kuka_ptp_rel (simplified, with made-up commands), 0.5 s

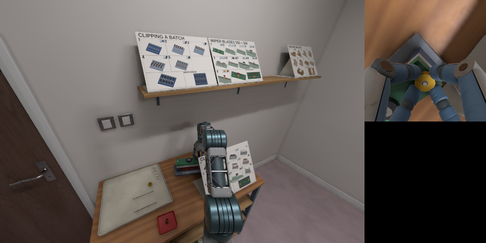R joints 44 -18 41 75 0 64 169, 600 -328 914, 0 0 -100, -96 27 0, 24, tips 0 -22 157, 21 0 157, 0 21 157, -22 0 157. Torso joints 586. Base. Camera 22 121 1589, 80 -40 -45, -45 -89 0

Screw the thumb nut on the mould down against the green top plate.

PTP_REL {A1 5.66, A2 -7.38, A3 1.67, A4 -2.98, A5 -0.15, A6 1.38, A7 -50.71}
GRIP(42.0)
SET_thumb({thumb_x 0.0, thumb_y -9.1, thumb_z 0.6})
SET_index({index_x 12.9, index_y 0.0, index_z 0.8})
SET_middle({middle_x 0.0, middle_y 14.5, middle_z 0.7})
SET_ring({ring_x -9.1, ring_y 0.0, ring_z 1.4})
